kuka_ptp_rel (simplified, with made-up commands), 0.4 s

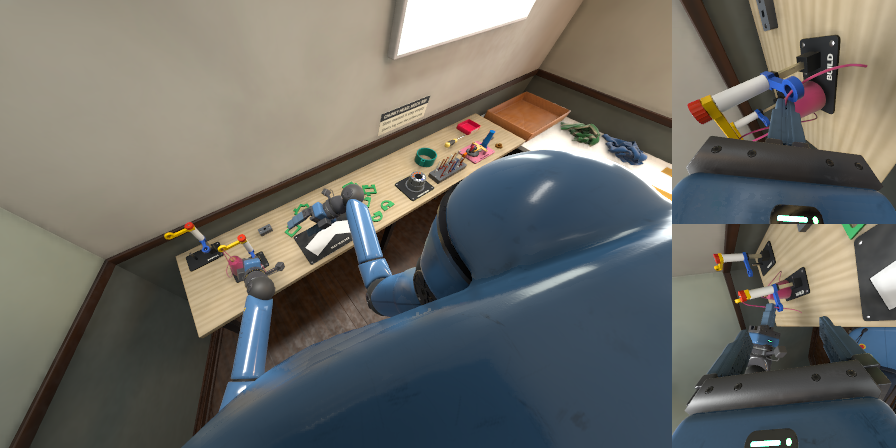R joints 20 8 99 56 -99 -170, 520 -178 221, 28 77 -57, -12 -56 -82, 94. L joints -32 0 91 -41 -50 117, 564 42 123, 82 7 -57, -55 38 -74, 0. Torso joints 831. Base. Camera 89 -40 895, 46 -31 -83, -56 -83 0

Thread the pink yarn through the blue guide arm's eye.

L: PTP_REL {A1 0.01, A2 0.03, A3 -0.07, A4 -0.01, A5 0.04, A6 0.02}
L: GRIP(18.3)
